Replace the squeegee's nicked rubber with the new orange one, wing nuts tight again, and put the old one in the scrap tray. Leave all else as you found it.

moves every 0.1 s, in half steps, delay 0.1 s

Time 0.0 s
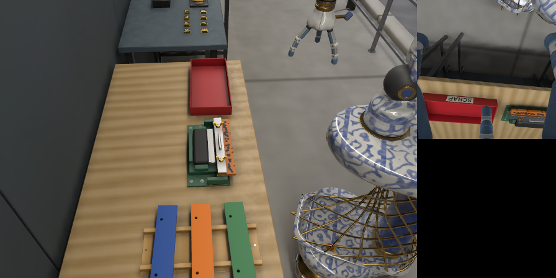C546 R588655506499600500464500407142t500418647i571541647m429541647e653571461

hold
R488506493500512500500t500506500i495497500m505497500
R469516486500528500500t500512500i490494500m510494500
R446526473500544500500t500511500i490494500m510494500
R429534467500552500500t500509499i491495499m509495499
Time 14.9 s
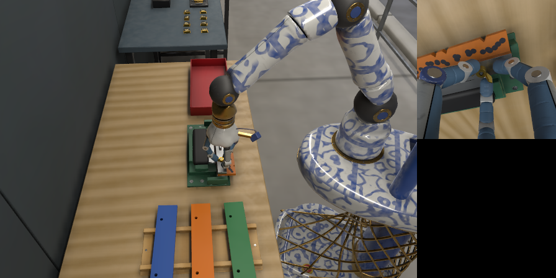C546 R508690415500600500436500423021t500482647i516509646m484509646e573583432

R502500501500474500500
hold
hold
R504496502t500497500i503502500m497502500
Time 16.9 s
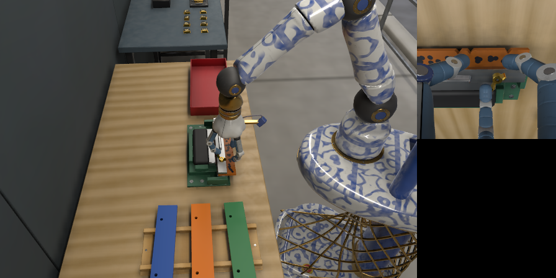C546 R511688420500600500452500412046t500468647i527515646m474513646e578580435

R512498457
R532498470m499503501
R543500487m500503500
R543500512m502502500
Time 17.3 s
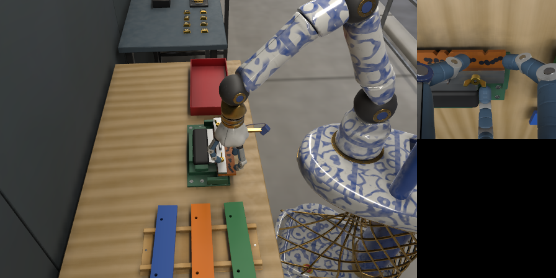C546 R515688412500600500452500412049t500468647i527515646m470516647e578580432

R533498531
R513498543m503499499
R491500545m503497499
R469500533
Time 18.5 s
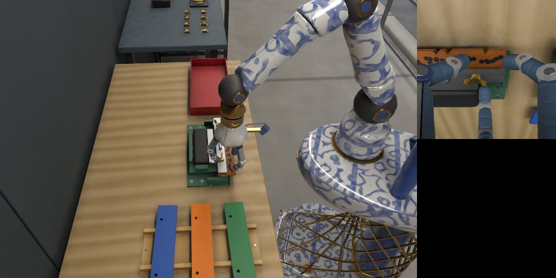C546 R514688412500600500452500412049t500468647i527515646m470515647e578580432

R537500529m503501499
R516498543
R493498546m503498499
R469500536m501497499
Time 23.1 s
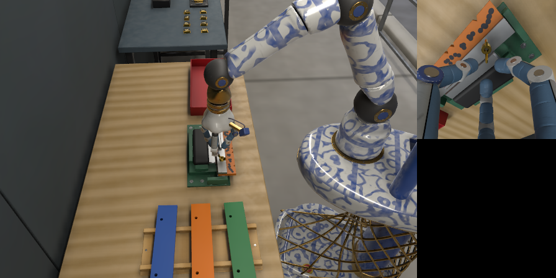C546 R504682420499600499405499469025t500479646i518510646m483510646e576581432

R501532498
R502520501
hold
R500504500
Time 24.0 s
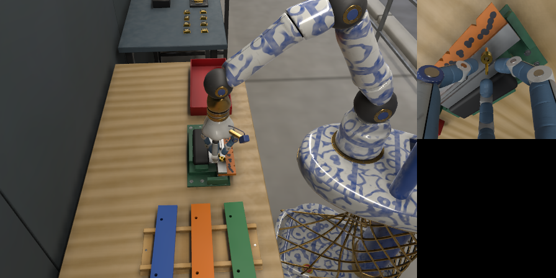C546 R504689419500600500405500467023t500480646i517510646m483509646e573583432

Rt500505500i496498500m504498500
Rt500505500i496498500m504498500
Rt500505500i496498500m504498500
Rt500505500i496498500m504498500
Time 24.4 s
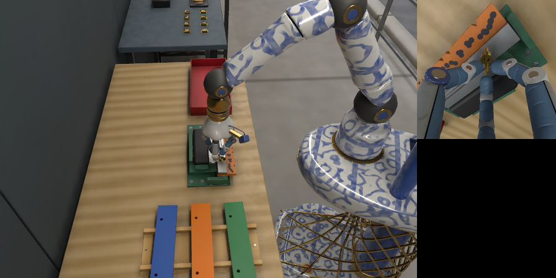C546 R504689419500600500405500467012t500487646i513507646m488507647e573583432

Rt500505500i496498500m504497500
Rt500505500i496498500m504497500
Rt500505500i496497500m504497500
Rt500499500i500499500m505498500
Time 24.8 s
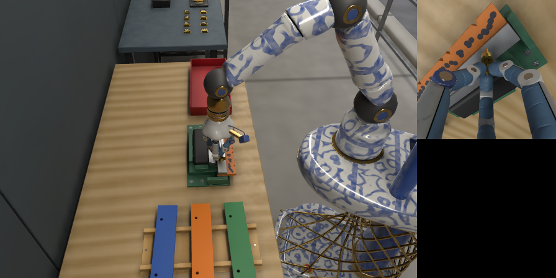C546 R504689419500600500405500467003t500492647i509506647m492504647e573583432

Rt500504498i495496497m505498497
Rt500508495i490493493m509495493
Rt500511494i488493492m511494492
Rt500508496i490494494m507496495
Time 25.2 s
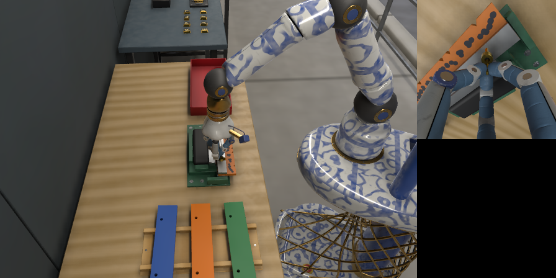C546 R504689419500600500405500467000t500493647i508505646m495503646e573583432

hold
Rm506496496
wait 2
R500494500
R500490500
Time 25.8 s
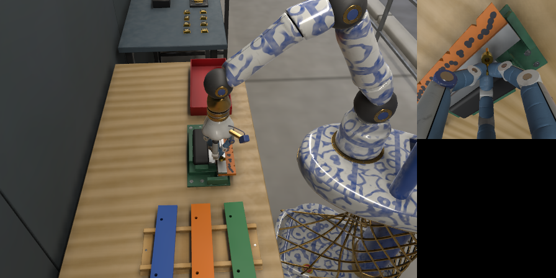C546 R504689419500600500405500467000t500493646i508505646m495503645e573583432

R500486500
R500486500t500508496m506497497
R500488500
R500490500
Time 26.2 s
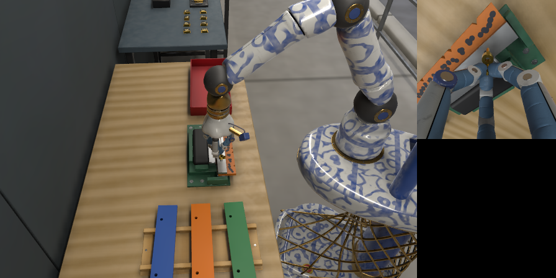C546 R504686419500600500405499467000t500493646i508506646m495503645e574583432

hold
hold
Ri492492494
hold
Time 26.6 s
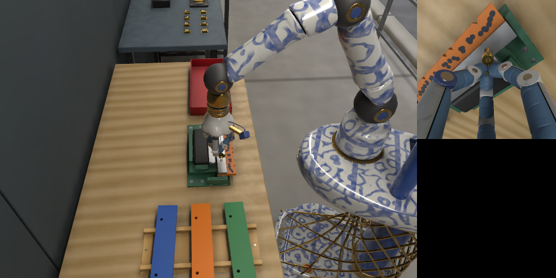C546 R504685419500600500405500467000t500493646i508506646m494503646e574582432

R496500503
R474500506500504500500
R444500511500510500500
R410500515500512500500
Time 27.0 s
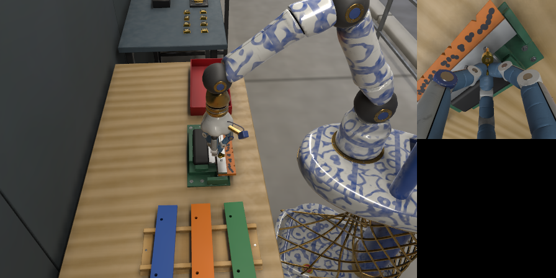C546 R502685420500600500405499468000t500493646i508506646m495503646e573583432

R388500519498514499500t500508495i490492493
R374504523498516499500t500510495i489491493m507496496
R374516523500516500500t500511494i488491492m508495495
R402546518500516500500i487490491m509494494
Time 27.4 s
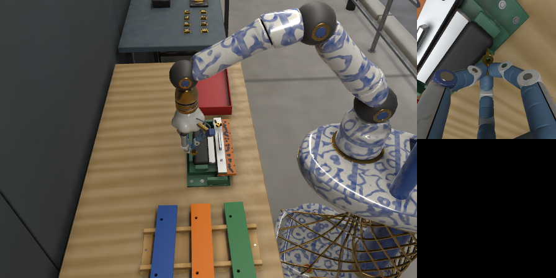C546 R481685423501600499402501478000t500493646i508506646m495503646e556596432

R435572511499516502500
R468572505499514502500
R487554502499512502500m508495495
R498532499499510502500
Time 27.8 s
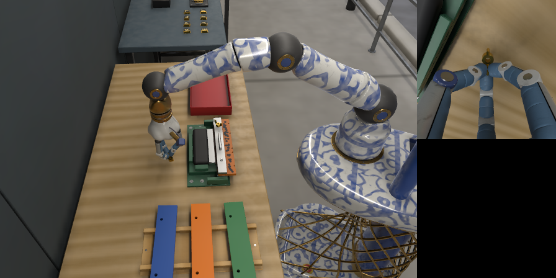C546 R465697426502600498401502489000t500493646i508506646m495503645e543613433

R500516500t500508496i491492494m504498498
R502506501
hold
R500500500m505497497
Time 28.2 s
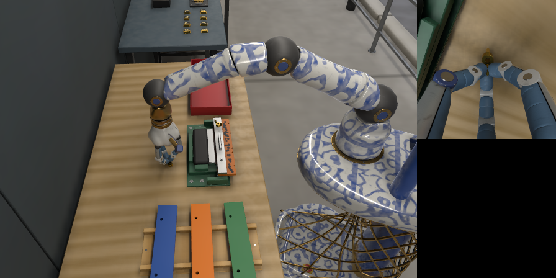C546 R465702426501600498400501493000t500493646i508506646m494503646e542615433

hold
Rt500506497i493494496m504498498
Rt500502499i498498499m501499500
Rt500499500i501500500m499500500
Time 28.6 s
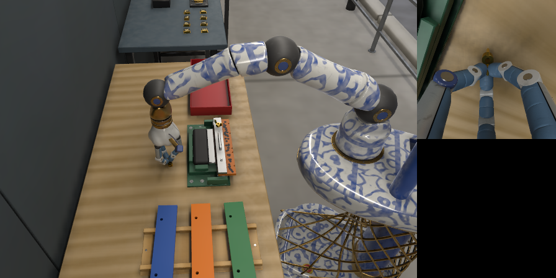C546 R465702426501600498400501493000t500493646i508506646m494503646e542615433

Rt500499500i501501500m499501500
Rt500498500i502501500m498501500
Rt500498500m498501500
Rt500493500i505502500m494503500
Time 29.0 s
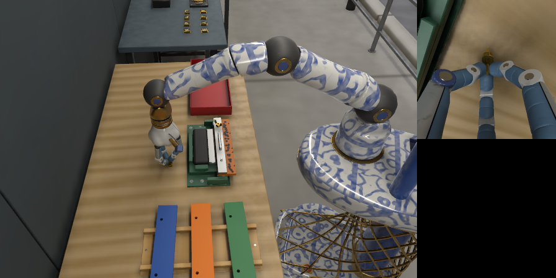C546 R465702426501600498400501493003t500491647i509507647m493504646e542615433

Rt500489500i509504500m490506500
Ri507503500
hold
hold
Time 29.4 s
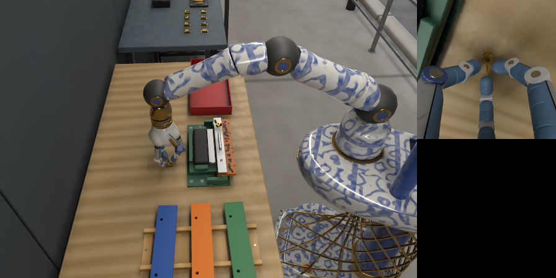C546 R465702426501600498400501493020t500482647i516510647m485509646e542615433

hold
hold
hold
R500482500
R500462500
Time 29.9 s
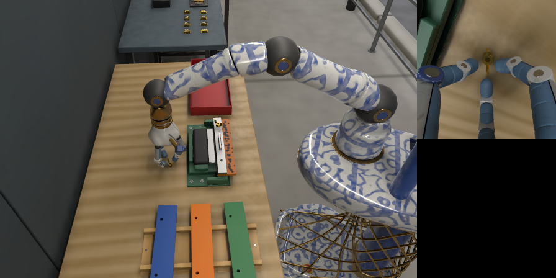C546 R465702426501600498400501493025t500480647i518511647m483510646e542615433

R500432500500498500500
R507412504502492501500
R538422530502488501500
R572448559502486501500
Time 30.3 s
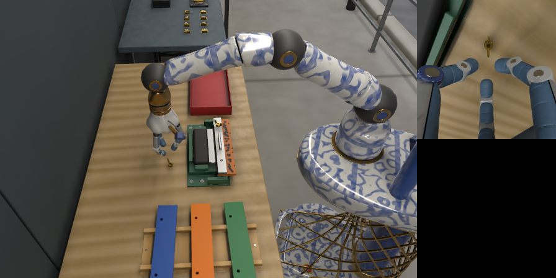C546 R466687427500600498401500490025t500480647i518511647m483510646e545610433

R596474583500486500500e579410531
R606490589500486500500
R607498587501484498500
R603500583501484498500
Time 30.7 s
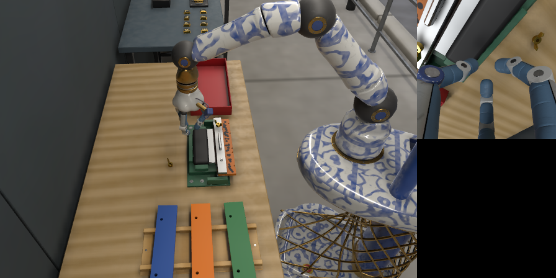C546 R486682443499600499402499480025t500480647i518511647m483510646e560592439

R580500566501486498500
R559500547500488500500
R532500529501492498500
R516502513501496498500
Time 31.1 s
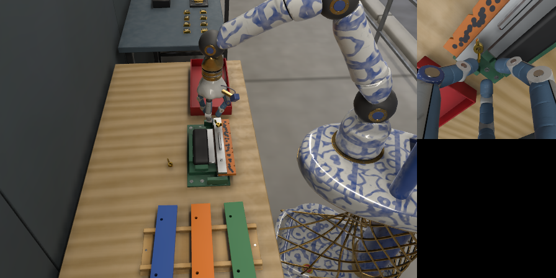C546 R501682456499600499405498470025t500480647i518511647m483510646e573583444

R504502505
hold
hold
hold
R501518498500496500500
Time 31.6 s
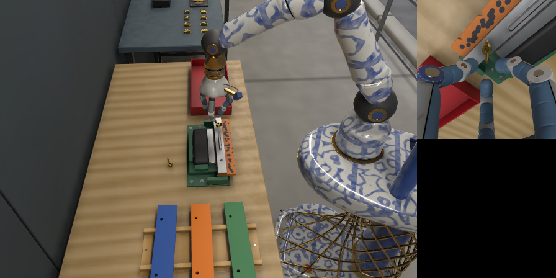C546 R502682457499600499405499469025t500480647i518511647m483510646e574583444

R501534498500494500500
R500532500
R500520500
hold
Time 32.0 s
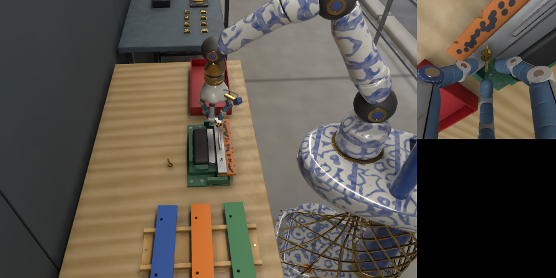C546 R502688457500600499406499467025t500480647i518511647m483510646e572584445

hold
hold
R500500500t500505500i496497500m504498500
hold
Rt500505500i496497500m504498500
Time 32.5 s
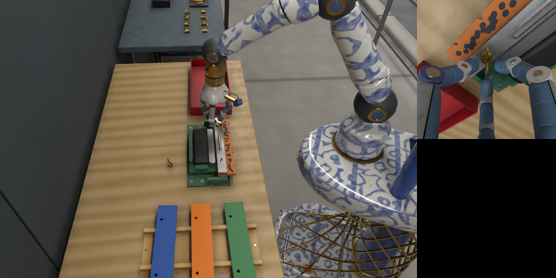C546 R502689457499600499406499467021t500482647i516510647m484510646e572584445

Rt500505500i495497500m504497500
Rt500505500i495497500m504497500
Rt500505500i495497500m504497500
Rt500505500i495497500m504498500
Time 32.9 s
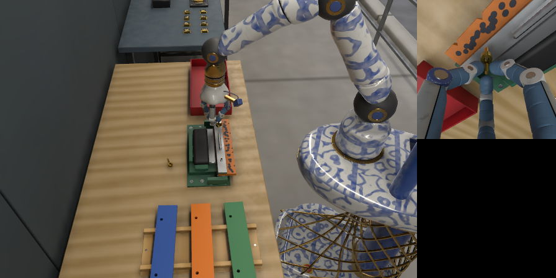C546 R502689457499600499406499467009t500488647i511506647m488507647e572584445

Rt500505500i495497500m504498500
Rt500501500i499500500m504498500
Rm504497500
Rt500503499i497497498m501499499
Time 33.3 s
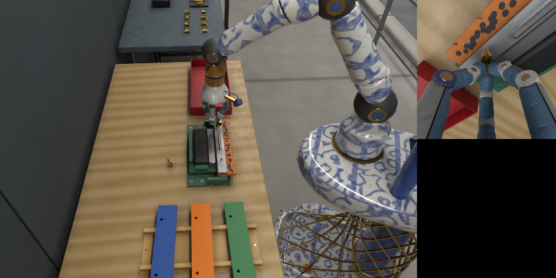C546 R502689457499600499406499467003t500491647i509506648m493504647e572584445

Rt500507497i491494495m505497496
Rt500511495i486492492m510495493
Ri488492493m509495494
Rm507496496
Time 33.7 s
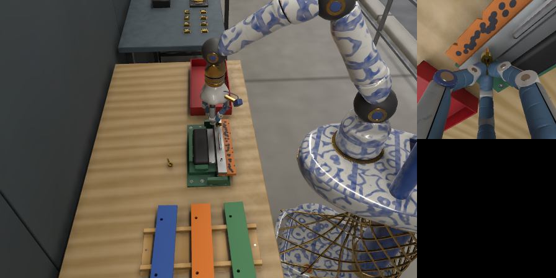C546 R502689457499600499406499467000t500492647i507505647m495503645e572584445

hold
hold
R500494500
R500490500
R500486500
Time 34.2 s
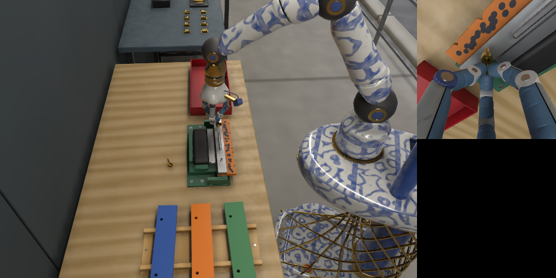C546 R502688457499600499406499467000t500492647i507505647m495503645e572584445

R499486502
R499488502
R500492500
R500494500
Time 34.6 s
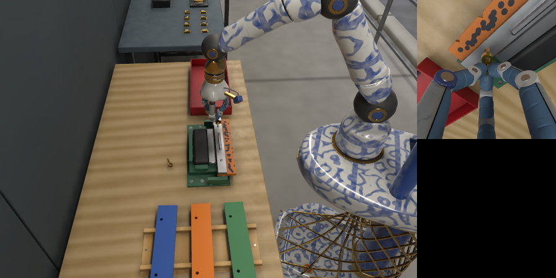C546 R502686457499600499406499467000t500493647i507506647m495503645e573584445

hold
hold
hold
R474500493500504500500
R444500486500508500500
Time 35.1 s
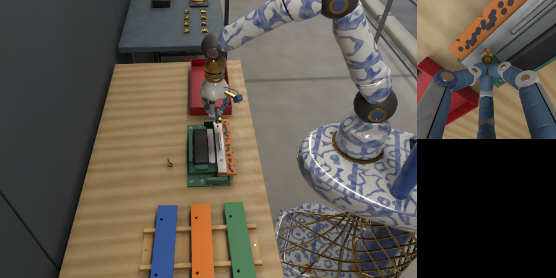C546 R502685457499600499406499467000t500493647i507506647m495503645e573583445

R411502479498512499500
R390502477497514501500
R376506472497516501500t500510495i488490492m508496496
R377516470497516501500t500511494i487489491m509496495
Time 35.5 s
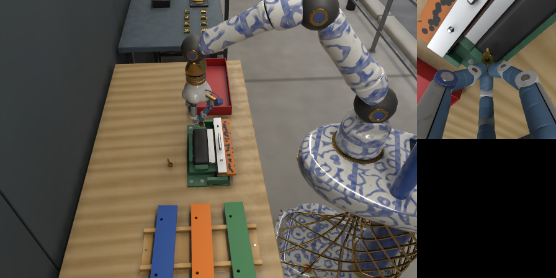C546 R486685453500600498403500474000t500493647i507506647m495503645e561592444

R404544476497516501500t500512493i486488490m510495494
R435572486497516501500
R469570495498514504500
R489554499498514504500
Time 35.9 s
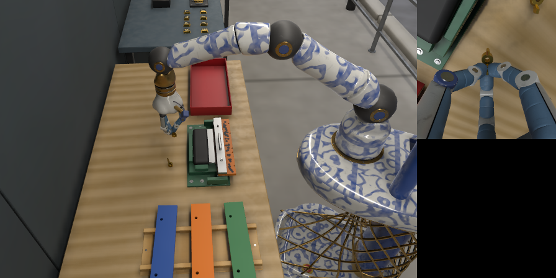C546 R466693448501600497401501485000t500493647i507505647m495503645e544612443

R500532500498510504500
R500518500499506502500t500510495i488489492m507496496
Rt500508496i490490493m505497497
hold
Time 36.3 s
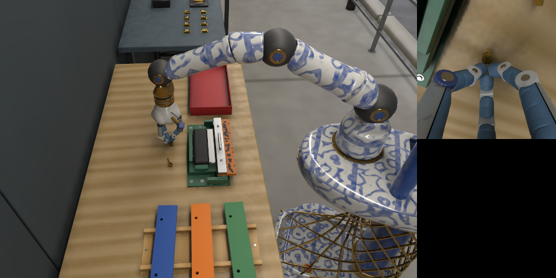C546 R464702448499600495400499493000t500493647i507505647m495503645e542615443

hold
Rt500507497i492492495m504498498
Rt500502499i497497498m502499499
Rt500499500i501500500m499500500
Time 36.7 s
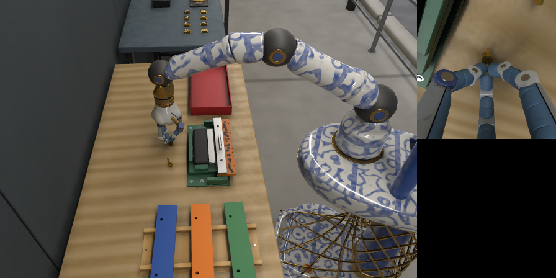C546 R464702448499600495400499493000t500493647i507505647m495503646e542615443

Rt500499500i501501500m499501500
Rt500498500i502501500m498501500
Rt500498500m498501500
Rt500494499i505502499m495503500
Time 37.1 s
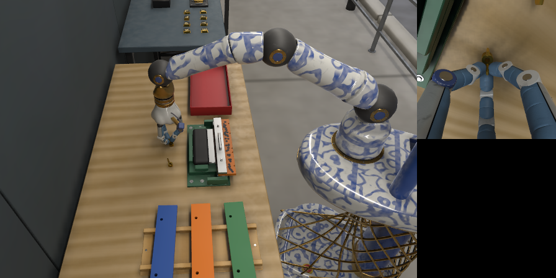C546 R464702448499600495400499493003t500491647i509507648m493504646e542615443

Rt500489499i509504499m490506500
Rm491505501
Rt500494500
Ri502501500
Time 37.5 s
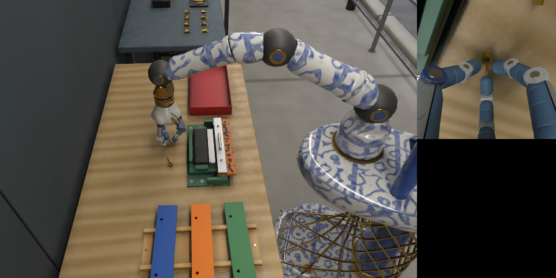C546 R464702448499600495400499493020t500481646i515510646m486509646e542615443

hold
hold
hold
R502484501t500495500i505502500m494503500
R502466501t500491500i509504500m491505500
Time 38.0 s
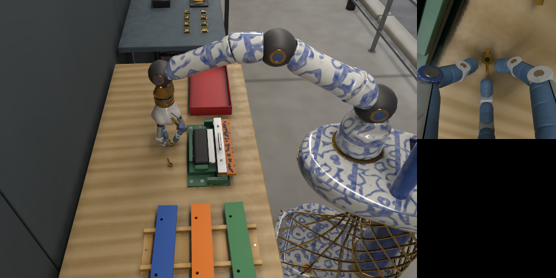C546 R464702448499600495400499493025t500479647i518511646m483510647e542615443

R503438499i508504500
R511420497t500495500
R546422486501502503500
R584440475503502504500
